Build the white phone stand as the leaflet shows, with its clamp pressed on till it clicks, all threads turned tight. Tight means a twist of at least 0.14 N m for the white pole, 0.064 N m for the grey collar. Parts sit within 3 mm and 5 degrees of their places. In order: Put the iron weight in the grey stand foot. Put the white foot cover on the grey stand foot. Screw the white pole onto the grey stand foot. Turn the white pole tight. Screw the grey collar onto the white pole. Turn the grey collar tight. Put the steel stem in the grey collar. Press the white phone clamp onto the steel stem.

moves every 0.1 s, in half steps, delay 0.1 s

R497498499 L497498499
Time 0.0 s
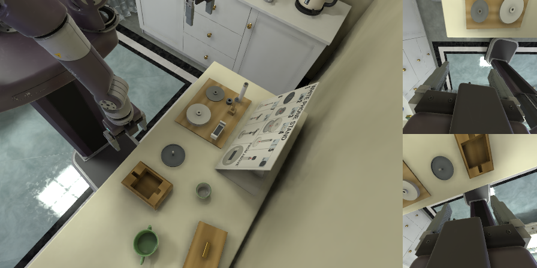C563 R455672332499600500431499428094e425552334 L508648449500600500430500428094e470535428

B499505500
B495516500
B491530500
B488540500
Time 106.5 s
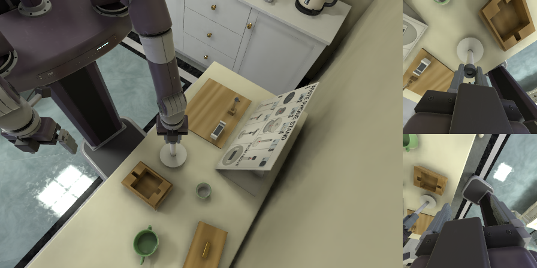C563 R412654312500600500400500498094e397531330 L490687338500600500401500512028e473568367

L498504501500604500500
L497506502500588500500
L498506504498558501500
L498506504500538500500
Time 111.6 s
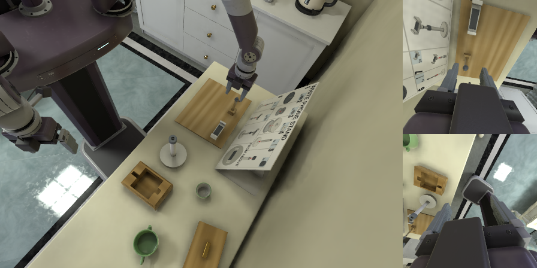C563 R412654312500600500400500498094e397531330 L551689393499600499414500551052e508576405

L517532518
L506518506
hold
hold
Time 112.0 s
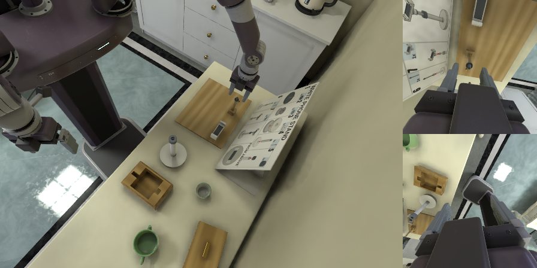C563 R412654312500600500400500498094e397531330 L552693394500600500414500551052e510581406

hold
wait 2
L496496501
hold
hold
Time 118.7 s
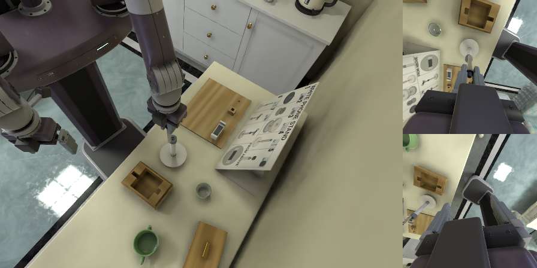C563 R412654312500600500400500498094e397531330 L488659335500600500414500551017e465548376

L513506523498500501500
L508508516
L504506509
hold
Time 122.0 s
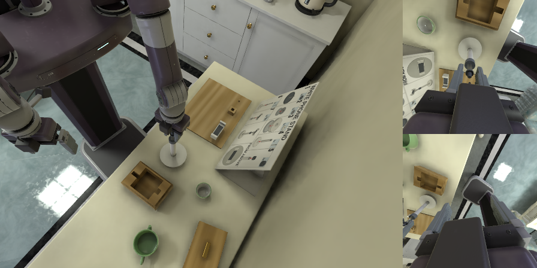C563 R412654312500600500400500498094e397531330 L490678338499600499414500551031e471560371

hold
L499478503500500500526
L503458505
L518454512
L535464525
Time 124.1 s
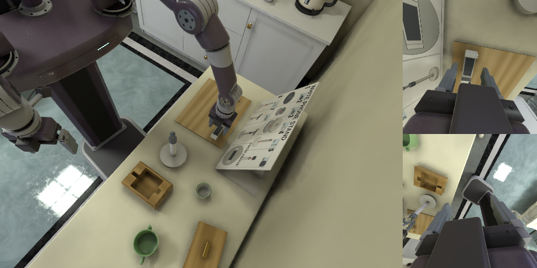C563 R412654312500600500400500498094e397531330 L534713366499600500415500553057e502596385

hold
hold
hold
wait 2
L502512499
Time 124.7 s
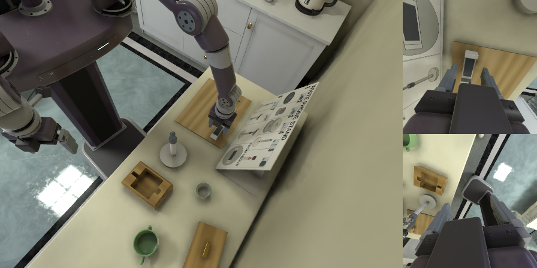C563 R412654312500600500400500498094e397531330 L534713366500600500415500553057e502596385

L504526499
L501530502
L499522503
L498510501
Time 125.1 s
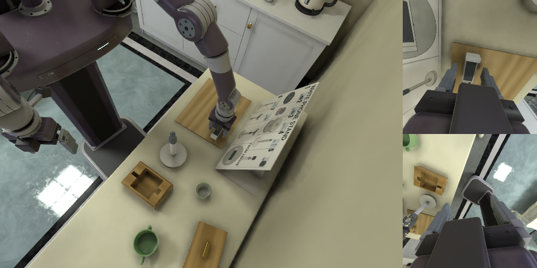C563 R412654312500600500400500498094e397531330 L535718365499600500415500553057e502602385

hold
hold
L498498501502500499460
L500498500502500499460
L500498500500500500460
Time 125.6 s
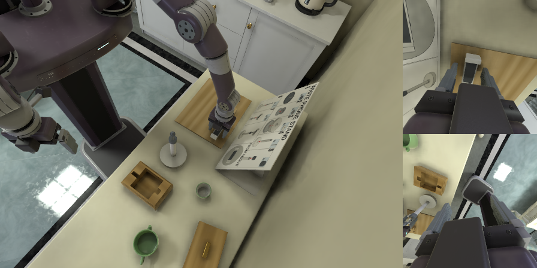C563 R412654312500600500400500498094e397531330 L535719365500600500415500553027e502602385

L498498501500500500473
hold
hold
hold
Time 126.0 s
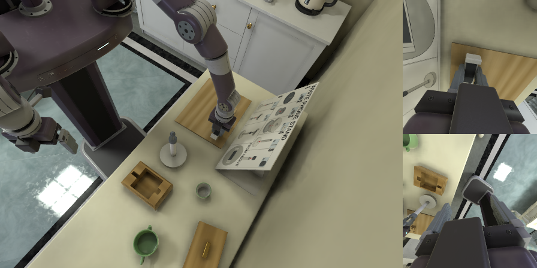C563 R412654312500600500400500498094e397531330 L535719365500600500415500553027e502602385

L498476501
L494450499
L480426487
L461414473
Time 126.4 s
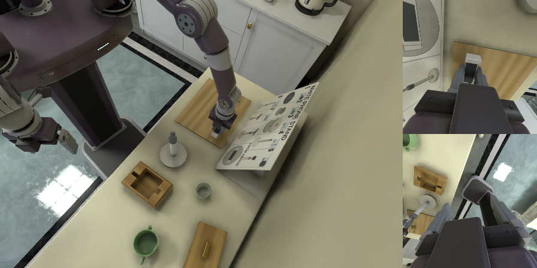C563 R412654312500600500400500498094e397531330 L532708364501600500415501553027e501593384

L450408461
L443408456
L439410454499500503500
L436412454
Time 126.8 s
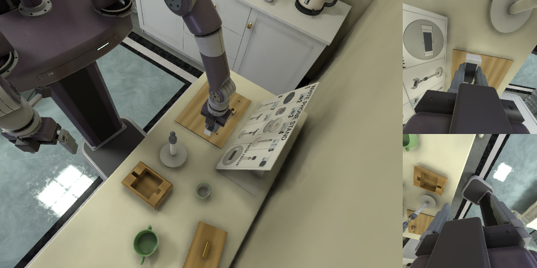C563 R412654312500600500400500498094e397531330 L521689354501600500415501553027e493575380

L435414452
L434416450
L433418449
L431420450
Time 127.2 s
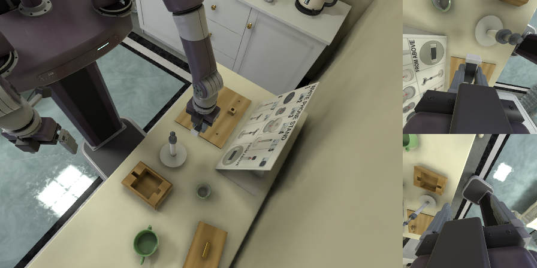C563 R412654312500600500400500498094e397531330 L510674345501600500415501553027e481561377

L434430450
L439444454
L453470464498500501500
L469494478
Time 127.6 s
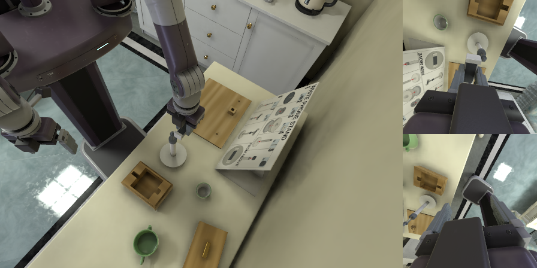C563 R412654312500600500400500498094e397531330 L497663335501600500415501553027e471553375

L486502490
hold
L498498501
hold
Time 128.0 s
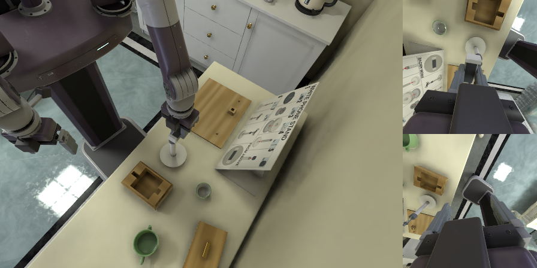C563 R412654312500600500400500498094e397531330 L496664334500600499415500553027e471554374

hold
hold
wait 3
L491498508
L481500515
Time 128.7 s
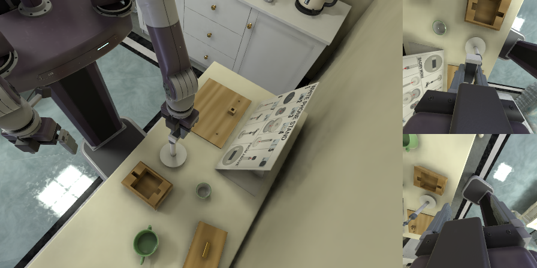C563 R412654312500600500400500498094e397531330 L496664334500600499415501553027e470553374

L473500518503500501500
L473502518
L480504513
L491506508
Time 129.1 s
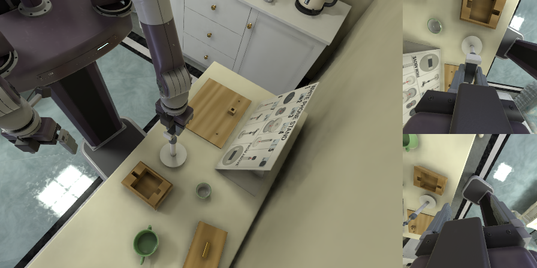C563 R412654312500600500400500498094e397531330 L490665337500600500415500553027e468552375

L496506505
hold
hold
hold
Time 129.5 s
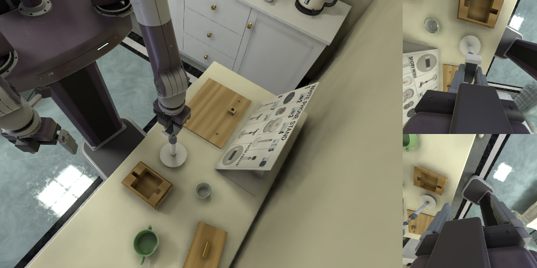C563 R412654312500600500400500498094e397531330 L490666338500600500415500553027e468552374

hold
L499500503497500499500
L499502503
L499506503
L498506501
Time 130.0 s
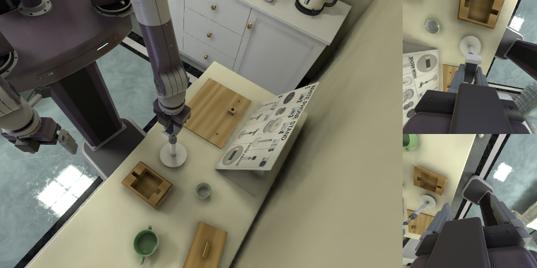C563 R412654312500600500400500498094e397531330 L490666338500600499415500553027e468553374

L498506501
L498506501
L499508503
hold
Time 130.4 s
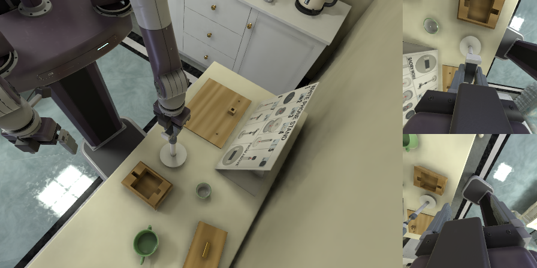C563 R412654312500600500400500498094e397531330 L490668338500600499415500553027e469554374

hold
hold
L498500501
L498504501
L498510501
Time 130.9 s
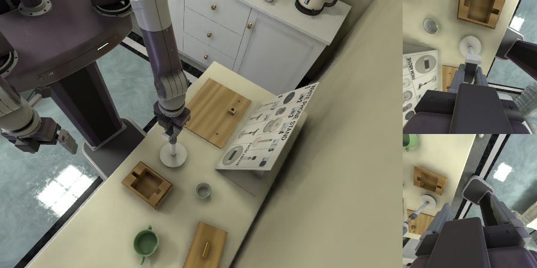C563 R412654312500600500400500498094e397531330 L490669338500600499415500553027e469554373

L499512503
L499516503
L499518503
L499518503
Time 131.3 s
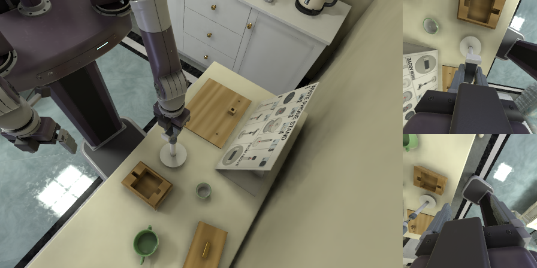C563 R412654312500600500400500498094e397531329 L490669338500600499415501553027e469555373

hold
hold
L501498502
L501498502498500501514
hold
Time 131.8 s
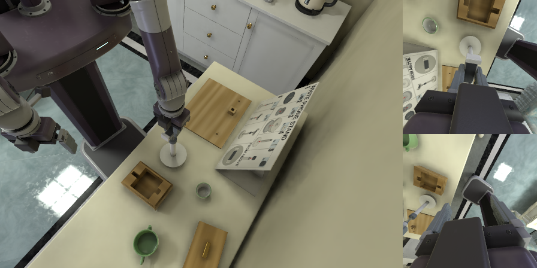C563 R412654312500600500400500498094e397531330 L490669338500600500415500553028e469555373

hold
hold
hold
hold
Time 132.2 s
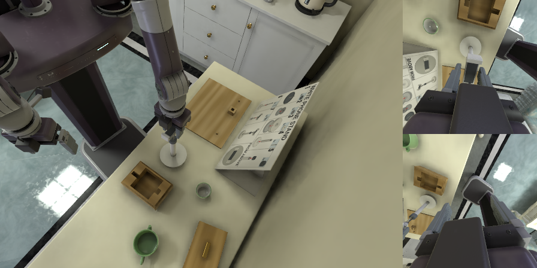C563 R412654312500600500400500498094e397531330 L490669338500600499415500553041e469555373

hold
L498482501500500500540
L498462504500500500540
L499446510500500500536
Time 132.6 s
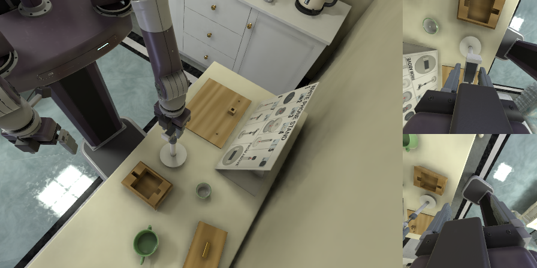C563 R412654312500600500400500498094e397531330 L490667338500600499415500553074e468552375

L502440521
L510444544
L516454568
L523464586
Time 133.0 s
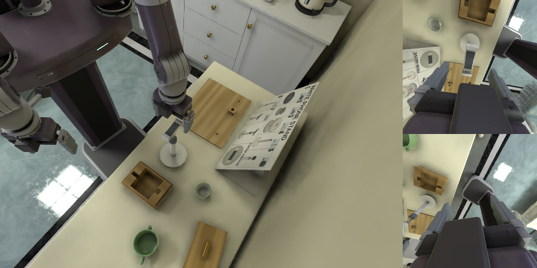C563 R412654312500600500400500498094e397531330 L491656344500600499415500553094e467543384

L523474593
L520484585
L516492571502500499500
L512500552
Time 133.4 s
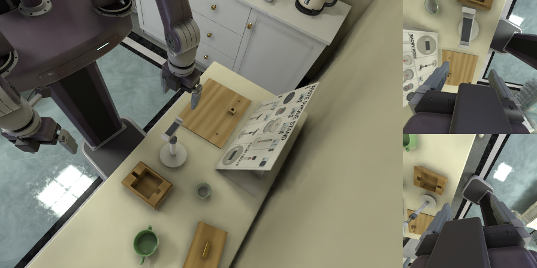C563 R412654312500600500400500498094e397531330 L496651363500600498415501553094e467537394

L508506533
L504506517
L500502507
hold
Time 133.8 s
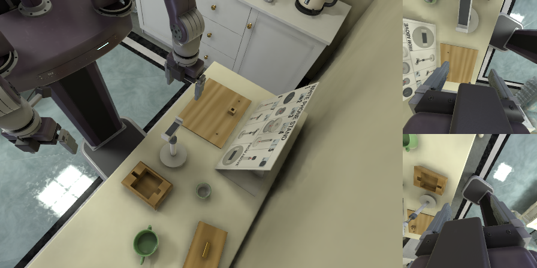C563 R412654312500600500400500498094e397531330 L498652367500600499415500553094e468537396

hold
hold
L498498501
hold
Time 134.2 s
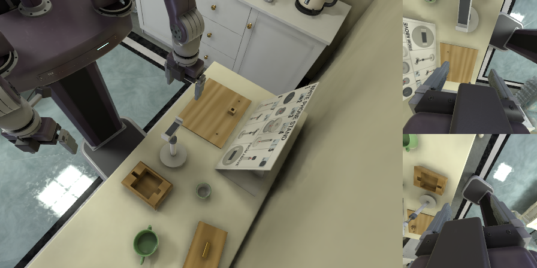C563 R412654312500600500400500498094e397531330 L497652367500600499415500553094e468537396

hold
hold
hold
hold
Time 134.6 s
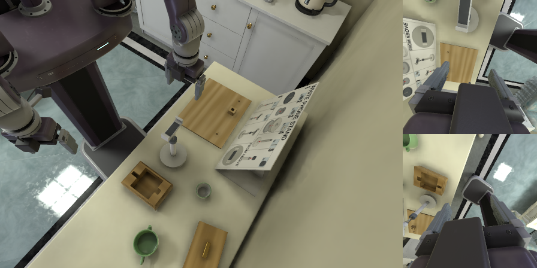C563 R412654312500600500400500498094e397531330 L498652367500600499415500553094e468537396

done
